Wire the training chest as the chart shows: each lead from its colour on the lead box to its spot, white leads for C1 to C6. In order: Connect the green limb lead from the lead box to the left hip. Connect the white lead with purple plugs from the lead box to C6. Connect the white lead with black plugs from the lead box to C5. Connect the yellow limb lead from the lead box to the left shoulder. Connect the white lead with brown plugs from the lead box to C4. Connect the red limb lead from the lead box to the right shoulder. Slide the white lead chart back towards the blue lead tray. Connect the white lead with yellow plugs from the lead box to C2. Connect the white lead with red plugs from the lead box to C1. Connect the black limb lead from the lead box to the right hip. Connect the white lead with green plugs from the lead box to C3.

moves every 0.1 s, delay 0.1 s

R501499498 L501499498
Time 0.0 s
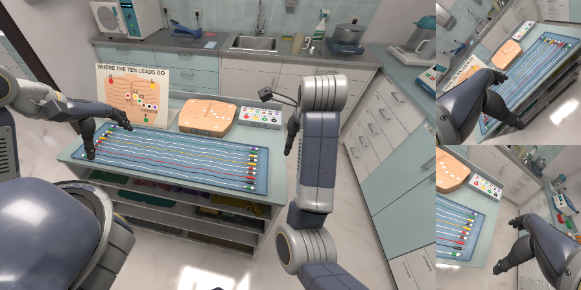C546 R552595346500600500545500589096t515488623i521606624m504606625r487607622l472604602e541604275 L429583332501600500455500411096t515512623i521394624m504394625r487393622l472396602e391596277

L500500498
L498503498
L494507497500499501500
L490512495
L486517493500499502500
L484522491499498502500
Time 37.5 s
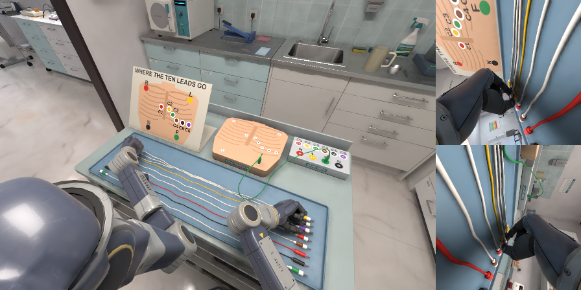C546 R562649303573558463545500589001t515535624i516558625m506544570r490541562l478540556e547636230 L399649384427558536455500411000t514465625i516442626m507457570r490459563l479460557e469633284

R500475506504501504500t502510497i502490496r500500497 L522470496498499493500t502490497i502511496
R503471509506502508500t501506499i501494498m500500497l501501498 L531466495496498489500t501494498i501507497m500500497r500500497l501499498e518489517
R509469513508502511500t501506498m500500497r500501497l501501498 L538467494495498487500t501493498m500500497r500500497l500499498e522487519
R513470517508502512500 L543470495495498486500t501491497i501509497l500499498e522487516
R518471519508503512500l500500499e496492522 L546474495496498487500t502489497i502510497m500499498r500499498l500499498e522487512
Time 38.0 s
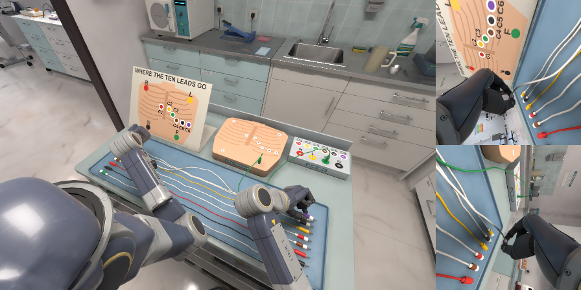C546 R564636309563570468547497588000t515536624i516557625m506544566r490542559l479541553e545634236 L415634381438572531457502410000t515465624i516443625m507456566r490459559l479459553e476629289

R521473521509503511500 L548477496496498488500t502488496i502511496m500499498l500499498
R524475523509502511500 L549479496496498489500t502487496i502513495r500499498
R527477524509502511500 L550480497496498489500t502486495i502514494
R529480525509502511500 L550482497496498489500t502488496i502512496m500500499r499499499
R529482525508502510500t501507498i501493497 L550484497496499490500t502489497i502510497e524484502
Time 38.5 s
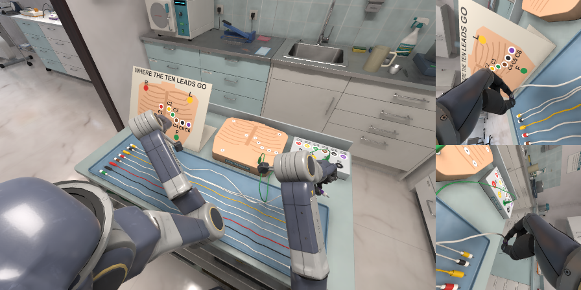C546 R576622322545587478553494585000t515535624i516557625m506544565r490542558l478541553e545628249 L442623379454586523462505408000t515464624i516444625m507455564r490458556l478458551e488622293

R529484524508502510500 L550485497496499490500t502493498i501506498e524484499
R530485524508502510500t501508498i501491498m500501499l500500499 L551486497497499490500m500500501e522485498
R531486525508502510500t501510497i501490497r500501499l500501499 L551487497497499490500r500500501l501501501e521486497
R532488525509502510500t501511496i502489496m500501498 L551488497496498490500e520485496
R532489525509502511500t501513496i502487495r499501498l500501499 L550489497496498490500e519485495
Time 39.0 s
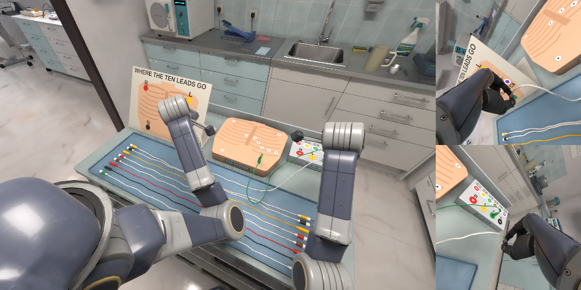C546 R592615337526596490557493582000t515535624i516557626m506545564r490542557l478541552e550619263 L471616378471594516465505407001t515465624i516443625m507455564r490457557l478459552e500614292

R532491524509503511500t502514496i503486495 L550490498497499490500e519485495
R531492524509503511500 L551491498497499490500
R531494524509502511500t502514495 L551491498496499490500
R530496523509502511500 L551492498496499489500
R528499522509503511500 L550494498497499489500
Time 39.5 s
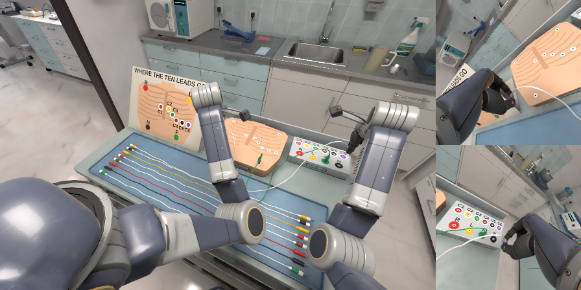C546 R609611352504600505563494578000t515536624i518557626m506545563r489543556l478542551e559607272 L500611377489599509468505405001t515465624i516443625m507455564r490458557l479459552e510606288

R525501520510503511500 L550495498497498488500e514486492
R523503518510503511500 L551496498496498487500e513484493
R521505516509503512500 L550498499496498486500e511486495
R519508514509502512500 L549501499496498485500t501493498m500500501e509489495
R516511511509502511500 L548504499495498484500e507491496
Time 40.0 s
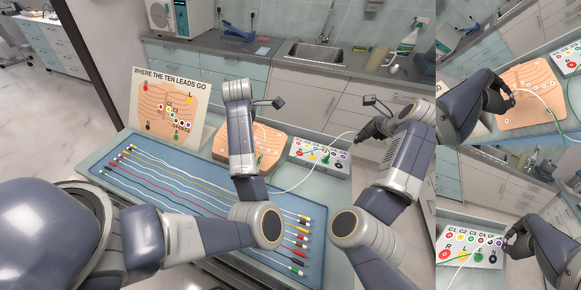C546 R621612363482596522568496573000t515536624i518557626m506545563r489543556l478542551e568597277 L530609376513599501473505404001t515465624i516443625m507455564r490458557l479459552e516599284

R514513509509503511500 L545507500494498483500e505492497
R511515508509503511500 L538511500495498482500t501491497i501509497e503496497
R508517506509503511500 L530515501495497482500t501490497i501510497m500500499r500500499
R506521504507502509500 L522519501494497482500t502488497i502512496m500500498l500499499
R504523503505502507500t503511496i500488495 L515523500495498483500t502487496i502513495r500499499
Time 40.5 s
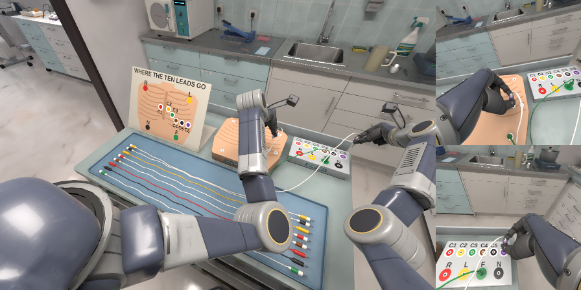C546 R628620369464585538572499570000t515536624i518557626m506545563r489543556l478542551e574594276 L553615376545589491478501402000t515464624i516443625m507455564r490458557l479459552e519596282

R502522502t503507498i499492497 L509527500497499489500t502486495i502514494
R500521500t503505499i500494498r500500501 L506529500t502490497i502510497
R499517499501500500500m500499501l501499501 L502525500t501494498i501506498
R499513499t501507498 L499519500m500500501r500500501l500501501
R499507499m500499502r500500501 L498509500r500501501
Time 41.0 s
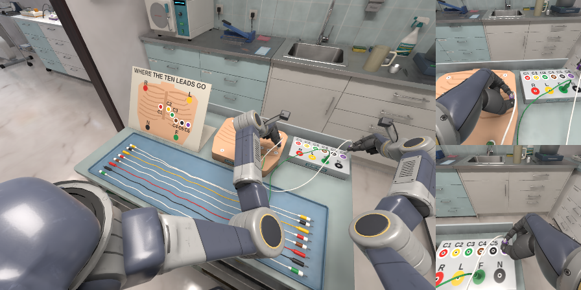C546 R629632370460582542572500569001t517535624i516557625m506545564r490543557l478542552e577596274 L558630376556582488480500402001t515465624i516443625m507455563r490457556l478458551e516601280

L499503499m500500502
hold
L499499499
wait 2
R498498499 L498499500
R497498499
L498499500
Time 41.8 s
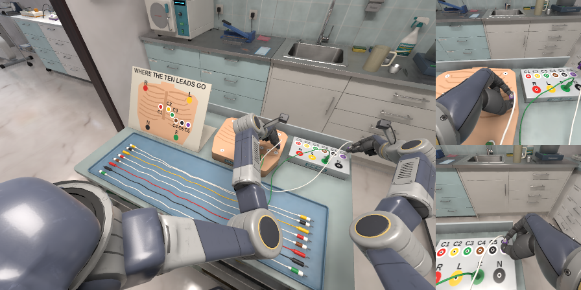C546 R629633370460582542573500569000t516535624i516557626m506544565r490543558l478541552e577597274 L558631376556582488480500402001t515465624i516443625m507455565r490458557l478459552e515603280

hold
hold
hold
R498500498503500499500t500506498l500500501 L499502499500499499500
R498502497505500499500 L500504499500499498500
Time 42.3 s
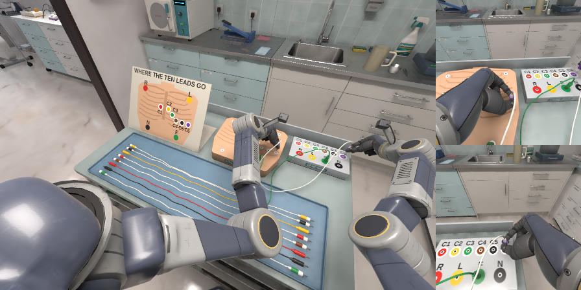C546 R629633371461582542573499569000t516535624i516557626m506544565r490543558l478541552e577597274 L557631377556582489480500402001t515465624i516443625m507455565r490458557l478459552e515603280

R498504497504500499500 L499504499
R499503498 L499503499
R499503498 L499503499
R499503499 L499503499
R499503499 L499503499
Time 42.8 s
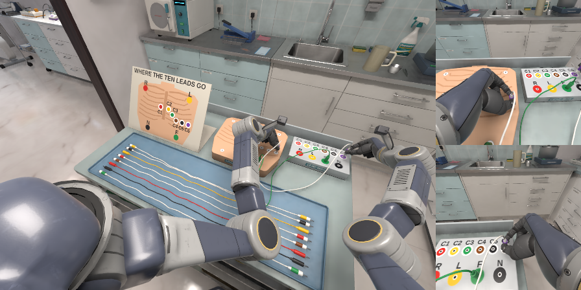C546 R629635370462580546572495569000t516535624i516557626m506544565r490543558l478541553e575600272 L558634376557581489480500402001t515465624i516443625m507455565r490458557l478459552e515604280

R499502499 L499503499
L499502500
hold
hold
L499500499
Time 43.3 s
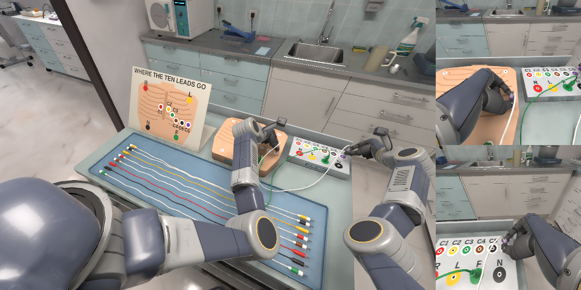C546 R629636370462580546573495569000t516535624i516557626m506544565r490543558l478541553e575600272 L558635377557581489480500402001t515465624i516443625m507455565r490458557l478459552e514604280

R499500499t500508498i501492497 Lt501491498i501508498r500500501l501500501
R499502499t501513496i502487495l501500500 L499503499t502486496i502512496e501498501
R499504499t501515495i502486494m500501499r500500499l501500499 L499505499t502485495i502514494m500500499r500499499l501500500
R499506499t501516495i502485494m500501498 L499507499t502482493i503518492l500499499
R498508499t501520493i503482492 L499508499t503479492i504521491m500500498
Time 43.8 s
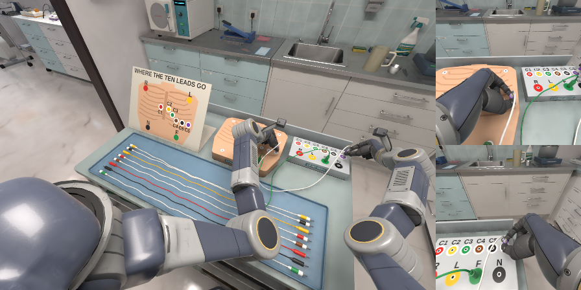C546 R629637370462580547573495569000t516535624i516556625m507545565r490543557l479541552e575600272 L558636377558581489481501402000t515464624i516443625m507455565r490457558l479459552e515604280

R498508499t502523491i504479491r500501499l500501499 L499509499t503476490i505523489r500500499l500499499
R498510499t502525490i505476489 L500510499t502473488i505526487
R498512499t502528488i505473487 L500511499t503470486i506528485
R498512499t502530486i506470484r500500499 L500510499t503469485i506530484
R498511499
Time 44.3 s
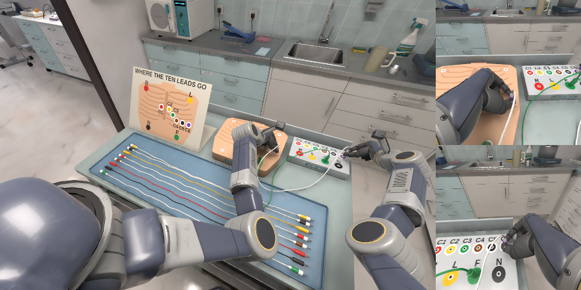C546 R629639371462579547573494568000t517537624i516556625m507545563r490543556l478542551e577600273 L558638377558581490481501402000t517463624i516444625m507455563r490457556l478458551e514605281

R498508499 Lt502470486
Rt501529486
hold
R498507499t501526488i505472486 L500508499t501473488i505527487r500500499
R498504499t500521491i504477489m500500499 L500505499t500477491i504523490
R498501499t499515494i502483493 L500501499t500484494i503516493
R498501499t500505498i501494498m499500500 Lt500494498i501506498
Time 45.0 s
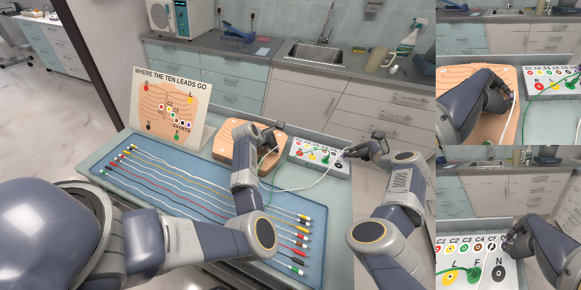C546 R629639371462580547573495568000t516537624i516557625m507545563r490543556l478542551e577600272 L558638377558581489481501402000t516464624i516444625m507455563r490457556l478458551e514605281

Rt501500500i501501500m500500501 Lt501500500i500499500r500500501
Rt501499500i501502500 Lt500501500i499498500
Rt500498500i500503500 Lt500502500i499497500
Rt500496500i499503500 Lt500504500i500497500
Ri499503500
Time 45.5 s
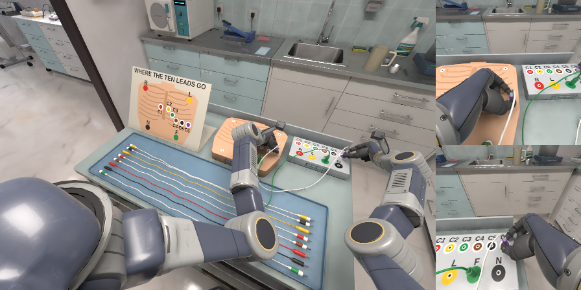C546 R629640370461580546573495569003t517534624i517560625m507545564r490543556l478542551e576601272 L558639377557581489480500402003t517466624i516441625m507455563r490457557l478458551e514605280

Rt499497500m500500502r500499502l500499501 Lt500503500i500498500m500500502r500501501l500501501
Rr500497503l500498503 L498498499t499501500m500501505r500502503l500502503
R499496498m500498505r500497505l501498506 L498496499i499499500m500501504r500503504l501502506
R500493497t499500500m500499504r500499506l500499504 L496494500t499500500i499499500m499501507r500501506l500501504
R501490495m500499507r500500505l500500502 L490488501t499500500i499499500m499500504
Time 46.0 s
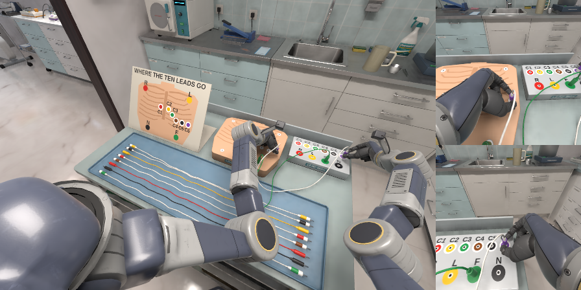C546 R629639370461580546573495569008t516531624i516563626m507544567r490540560l478540555e575601272 L557638376557581489481500402007t516470624i516438625m507456567r490460560l478460556e514605279

R500486492499500499500i499500500r500500502l500500502 L482483501501501501500m500499504r500499503l500500502
R497483488498499497500m500500505r500500502 L471480502502502505500m500500502r500500502
R492483485496498495500t500503500i500497500r500500503l501499503 L460481502503502510500t499497500i500503500m500500503r500500502l501501503e499496509
R487485484494498492500i501496499m500500501r500500502 L453485502504502513500t500495499i501504499l501501501e498498510
R484487483492497490500t499502500i500498500 L450489502504502513500t500497500i500503500l501501501e494502511
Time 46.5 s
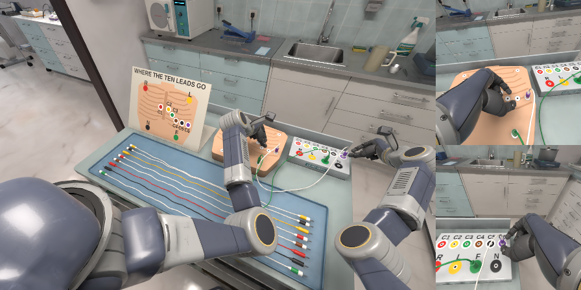C546 R627631364466584542571494570005t516532624i515562626m507543574r490540566l478539559e572604271 L542629378548587491478502402006t515468624i515438625m506457573r490460565l479461559e514604282

R479490481492497490500t500502499i501497499e481511498 L448492503504502513500t500497499i500503499e491505513
R475491479492497490500t500505498i501493498m500500498r500500498l500500498 L449494502504503512500t500501500i500500501e490505514
R472494478491497490500t500501500i500498500m499500500r500501500l501500500 L448497502503503511500t500501500e489505514
R471495477491497490500t500503499i500497499m500500499r500500499l500500499 L448498502503502510500e488505515
R470497477492497491500t501506498i501495498m500500497r500500497l500501498 L448498502503502510500e487506515
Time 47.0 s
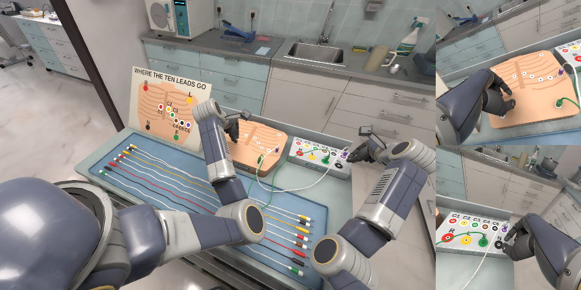C546 R616627352482595527566492574000t515536623i516556624m506543573r490541565l479539559e561612268 L513626380527596496473504404003t515466624i516440626m506456574r490460566l479461559e509607288

R469499477492497491500t500497501i500504501m500500501r500500501l500500501 L448499502503502510500e486506515
R468500478492497491500i499506502r500500502 L448501502503501509500e485505515
R468501478493497491500r500500502l500500502 L448501502503501509500e484505514
R468502477493498492500r500500501 L449501501503502509500e483505515
R468503477492498492500 L449503501503502509500e482505514
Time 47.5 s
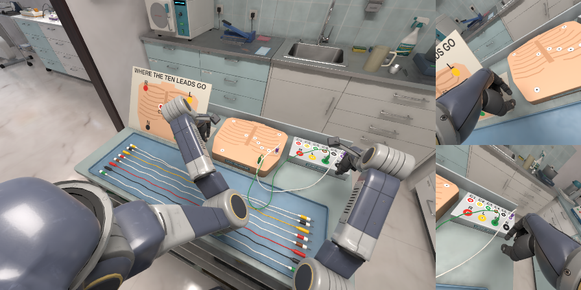C546 R599627340498599513561491579003t515534624i516559625m506543574r490540566l478539559e551622259 L484626382509600502470505405003t515466624i516440626m506456574r490460566l479461559e502610296

R469504478492497492500 L449503502503502510500e481505514
R469504478493497491500 L449503502503502510500e480505513
R469505478493497491500 L449505501503501509500e480505512
R469506478492498491500 L449505501504501509500e480505511
R469507478492498491500 L449505502504502510500e479505510
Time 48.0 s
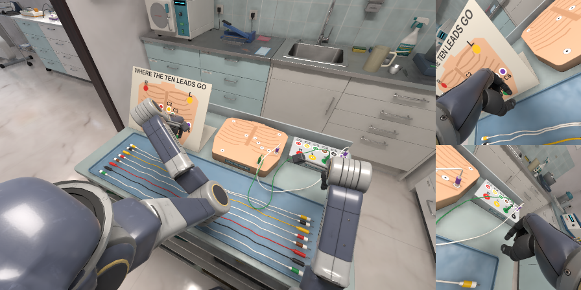C546 R583629327515599500556492582003t515533624i516560625m506543574r490540566l478539559e545628248 L455629384491599508466504406003t515466624i516440626m506456574r490460566l479461559e491613303

R470508478492497491500 L450506502503502511500e478504509
R472509479491497490500 L450507502503502511500e478505507
R475510480491498490500 L451508502504502511500e479505506
R478510482492498490500 L451510502505502512500e480506503
R481511484492497490500 L453511502505502513500e480508500
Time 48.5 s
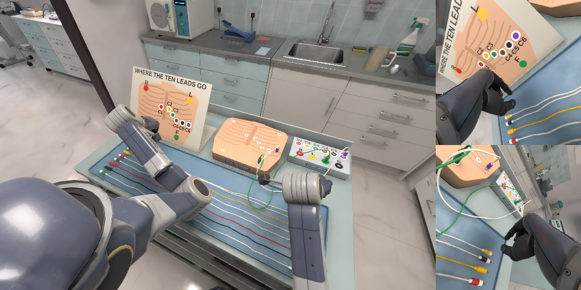C546 R568634316534593486551495586003t515533624i516560625m506543574r490540566l478539559e542633238 L426633386472595515461503408003t515466624i516440626m506456574r490460566l479461559e479615308

R486512486492497490500 L458512502505502514500e483509497
R490512488492497491500 L464513502505502514500e487510494
R495513490492498491500 L474514502505502514500e491511489
R499513493492498491500 L483513501504502513500
R501508496 L491507500503502508500
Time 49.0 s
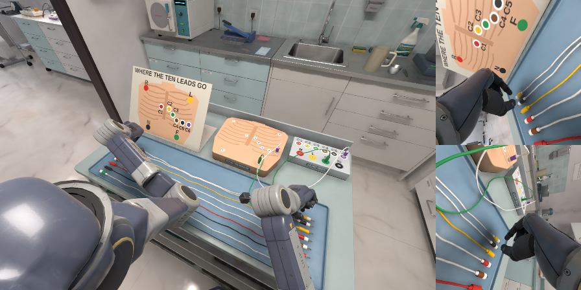C546 R563640309551582475546499589003t515533624i516560625m506543574r490540566l478539559e542634233 L405640388450583524457500410003t515466624i516440626m506456574r490460566l479461559e471620306

L498502499
R501499499500500500500
hold
R500500499
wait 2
L502499499
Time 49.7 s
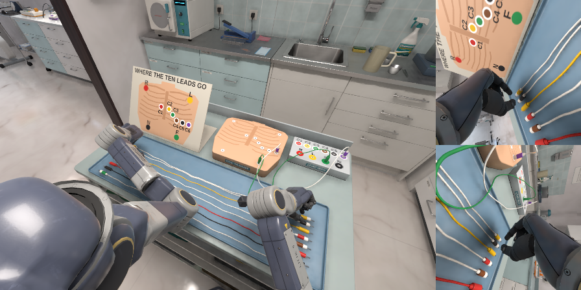C546 R563642309554580473545500589003t515533624i516560625m506543574r490540566l478539559e542635232 L403642388446580527456500410003t515466624i516440626m506456574r490460566l479461559e470622303

hold
hold
hold
R503509496498499495500 L497508499503500505500
R506518494496499490500 L494517500505500510500
R505518495495500489500 L494518499505501511500
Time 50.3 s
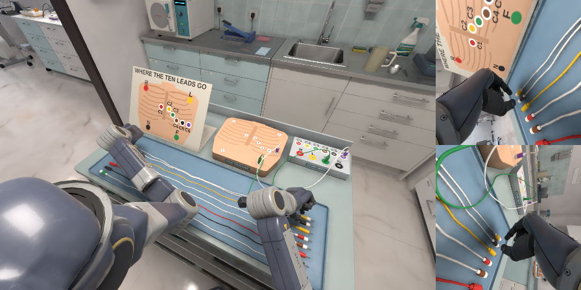C546 R563643308556578472544500590003t515533624i516560625m506543574r490540566l478539559e543635231 L403643389444578528456500410003t515466624i516440626m506456574r490460566l479461559e470624301

R503515497495500489500 L497514499506501511500
R501513498495499490500 L499511499506501510500
R500510498496499492500 L501509498504501508500
R499507497498500496500 L501508497502500505500
R499506496499500499500 L499506496
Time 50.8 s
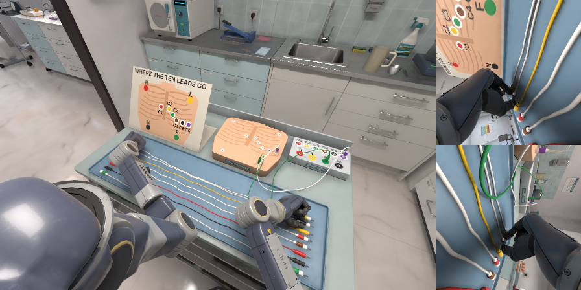C546 R565651307570563466544500590003t515533624i516560625m506543574r490540566l478539559e543635229 L401651389431563535454500411003t515466624i516440626m506456574r490460566l479461559e469630290

R500505497 L499502497
L500502498500500500500i500500499
Li500501499
L500502499
Rt500504500i500495500 Lt500497501i501505500
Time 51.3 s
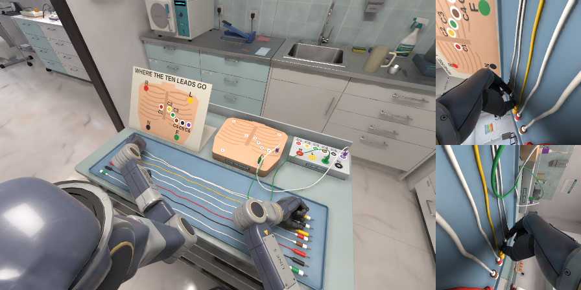C546 R565652307571561466543499590004t515533624i515560626m506543574r490540566l478539559e544636229 L401652389429561536455500411004t515466624i515439626m506456574r490460566l479461559e469631288

Ri501495500 Lt500496500
R500501498t500504500i501494500 L500501499t500495500i501506500
R500496498499500500500t501501500i501496499 L500495498500500500500i501508500
R500490499499501499500m500500498r500500498l501500499 L500489499500500501500i501505498
R502488504499501498500 L503487504501500502500m500500498r500500499l500499499
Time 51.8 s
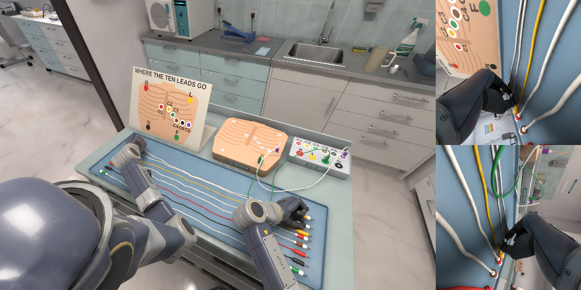C546 R565652306572561466543500590001t515535625i516558627m506543574r490540566l478539559e543635229 L401651389429561536455500411000t515464625i516441627m506456574r490460566l479461559e469631288

R505491508499500498500t500502499m500500498r500500498l500500498 L506490508501499502500r500500498e507495508
R508497512499500498500l500500499 L507496511501499502500i500502499l500499498e508494509
R508502513 L507501513501500502500
R505505507 L504505508
R502506501 L501505501
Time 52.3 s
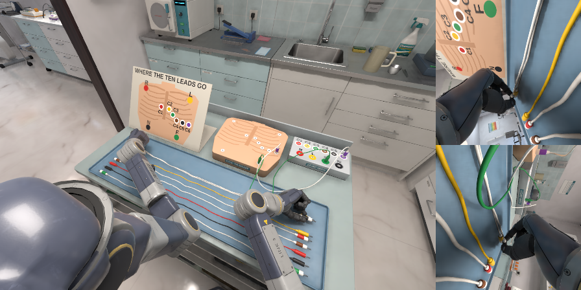C546 R567649312573558464544500590002t515534624i516557626m506544572r490540564l479539558e542634234 L403648394427558537455500411001t515465625i516442626m506456572r490460564l479460558e471629291

L500502498
R500501498
Lt502497499m500500499
hold
hold
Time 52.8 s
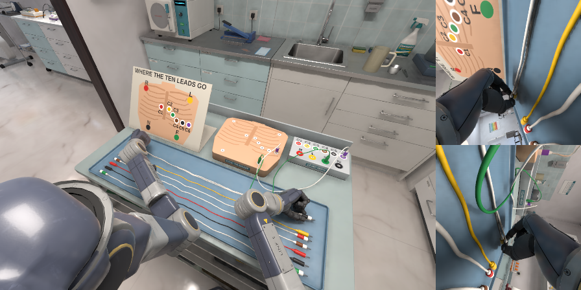C546 R568650312573558464544500590002t515534624i516557626m506544572r490540564l479539558e542634235 L403650395427558537455500411001t514465625i516442626m506456572r490460564l479460557e471629292

hold
hold
hold
hold
R499492501t502505499i500497499m500500499r500500499 L505491497t502494498i500504499
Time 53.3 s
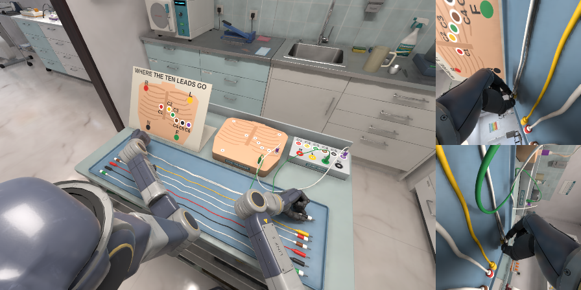C546 R568650312573558464544500590001t515534624i516558626m506544572r490540564l479539558e542634235 L403650395427558537455500411001t514465625i516442626m506456572r490460564l479460557e471629291

R498484503501501501500t502510497i501492497m500500498r500501498l500500499 L511480495499499498500t502490497i501508498m500500499r500500499l500500499
R499476505504501504500t502511497i501491497m500500497r500500497l501500498 L519471495498499493500t502489496i502510497m500500497r500500497l500500498
R501471508506502508500t501507498i501494498m500500497r500500497l501501498 L528467494496498488500t501493498i501508498
R505469511507503510500m500500497r500500497l501501498 L535467493495498487500t501492497i501509497m500500497r500500497l500500498e522485516
R509469514508503511500m500500497l500500498 L540470493495498487500t501491497i501510496m500500497r500500497l500499498e524484514
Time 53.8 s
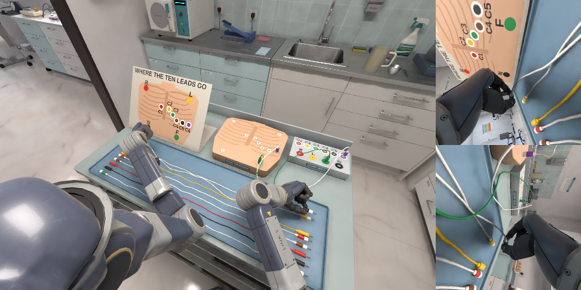C546 R567641315569564466546498589000t515536624i516557626m506544569r490540561l479540556e541632239 L412639393433566534457502410000t515463624i516442626m506456569r490460561l479460556e476626294

R513472517509502512500m500500497r500501498l500500498 L543473494496498487500t501489497i502512496m500500497l501499498e523484510
R516473519509502511500 L545475494496498488500t501487496i502512496m500500497r499499497l500499498e523484507
R519475521508502511500 L546478494496498489500t501486495i502513495m500500497l500499498e523485505
R522477522509502511500 L547481494496499489500t502485495i503514495e522485503
R524479523509502511500 L547482494496499489500m500499498r500499499l500499498e522485501
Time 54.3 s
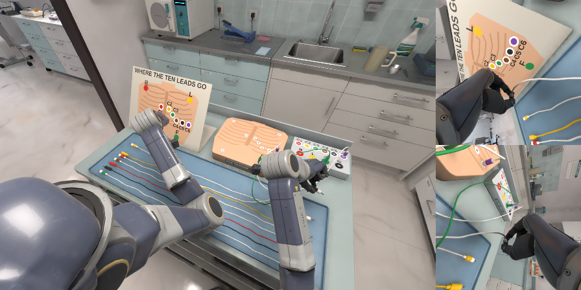C546 R574626326551582474551495586000t515535624i516557626m506544566r490541559l479540553e540626251 L436626389449582526460504408000t515463624i516442626m506456565r490459557l478459552e489618298

R525480524509503512500 L547483494496498490500t502488496i502512496e521485499
R526482524509503512500t501507498r499501499l500501499 L548485494496498490500t501493498i500508498r500499499e521485498
R527484524509502511500t501509497i501492497m500501499 L548486495496499490500t501494498i500507498r500499500l500501501e520485497
R527485524509502511500t501510497i501490497m500501498r500501498l500501498 L548486495497499490500m500501501e519485496
R527487524509502511500t501511496i502489496m500501498r500501498 L548487495497498490500m500501502r500500501l501501501e519485495
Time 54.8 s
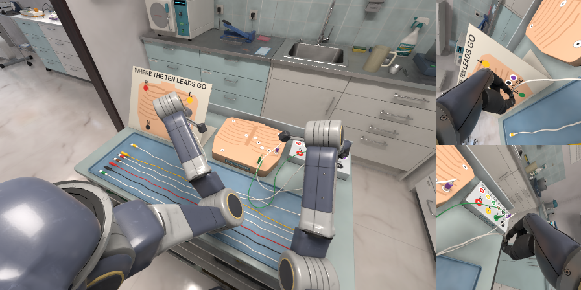C546 R587616340531594487556493582000t515536624i516557626m506544566r490542558l478541553e544616265 L463618386466592518464505407000t515463624i516441626m506455563r490458556l478458551e500610297

R527489524509502511500t501513496i502488496m500500498 L548489495496499490500l501500501e518485494
R527491523509502511500t501514495i502486495 L548490495496499489500
R526493522509503511500t502514495 L548490495497498489500
R524495521509503511500 L549492495496499489500
R523497519509502511500 L549493496496499489500
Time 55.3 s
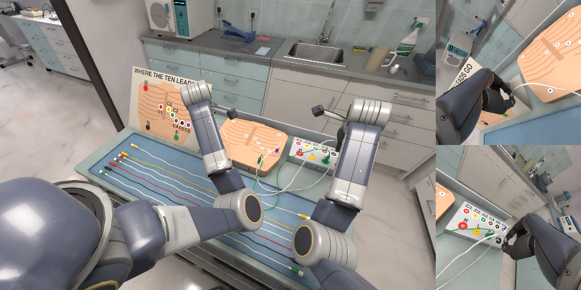C546 R601611355509600501561493579000t515536624i516557626m507545563r490543556l478542551e551604275 L491612383484598511468505406000t515463624i516442626m506456565r490458557l479459552e510603293

R522499518509502511500 L548494496496498488500e514486492
R520501516509503511500 L548495495496498487500e514485492
R519503515509503511500 L548496496496498487500e511488492
R517506513509503511500 L547499496496498486500e509489493
R514508511509503511500 L546502497496498485500e508490494
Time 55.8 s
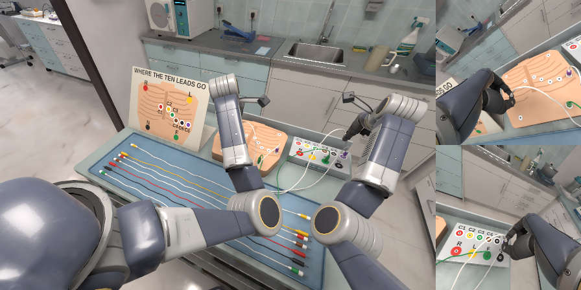C546 R612611366488598518566495575000t515536624i516557626m507545563r490543556l478542551e560595279 L519610381507600503472504404000t515463624i516442626m506456565r490458557l479459552e517596288

R512510510509502511500 L543505497495498484500
R511512508509502511500 L538508498495498483500t502493498i501508497
R509515506509503511500 L532512498495498482500
R507517504508503511500t502511497i502488496 L525516499494498483500
R505520503507502509500t501507498i501493498 L518520500494498483500t501491497i501509497m500500499
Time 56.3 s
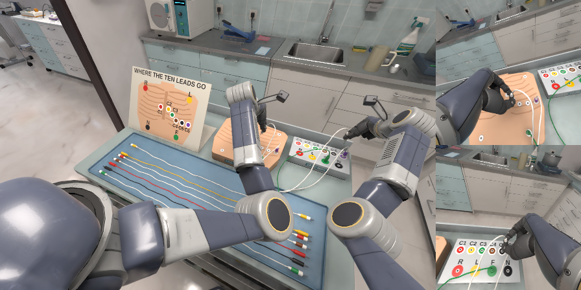C546 R619617372468588534571498571000t515536624i516557626m507545563r490543556l478542551e567593279 L543613380537593494477503403000t516464624i516442626m506456565r490458557l479459552e519593285

R503523503505501506500t501505498i501494498 L512523500495497484500t501492498i501507498
R502523501503501503500t501506498m500500501r500500501l500500501 L507526500497498490500t501493498e497508498
R500520500 L504527499e496508498
R499516499m500500502 L501524499m500500501e495509499
R499511499 L499517499e496507500
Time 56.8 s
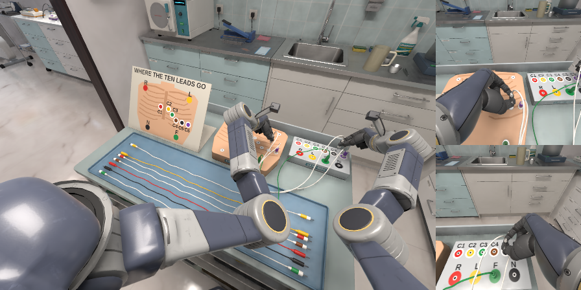C546 R620629374460582542572500569001t515535624i516557626m507545564r490543557l478542552e570596277 L551626380556582488480500402000t516463624i516442626m507456564r490458557l479459552e518596284

R499506499 L499509499
hold
hold
hold
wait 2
L498499500
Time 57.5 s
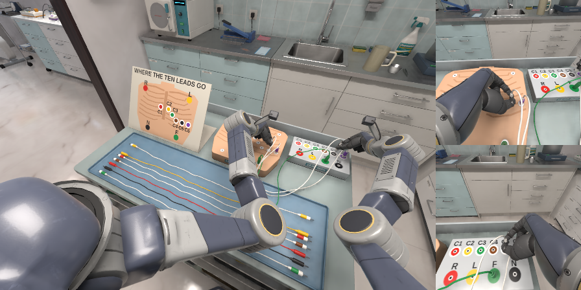C546 R621633375461582542572500569001t515535624i516557626m507545565r490543557l478542552e570597276 L551631380556582488480500402000t516463624i516442626m507456565r490458557l479459552e517599283

hold
L498499499
hold
hold
R498501498502500501500 L499502499502500499500
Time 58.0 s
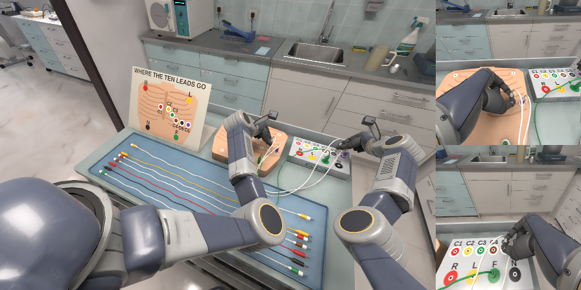C546 R621633375461582542572500569001t515535624i516557626m507545565r490543557l478542552e570597276 L551631380556582488480500402000t516463624i516442626m507456565r490458557l479459552e517599283

R498503498503500502500 L499505499504500498500
R498504498 L499505499
R499503498501500500500 L499503499
R499503499 L499502499
R499502499 L499503499
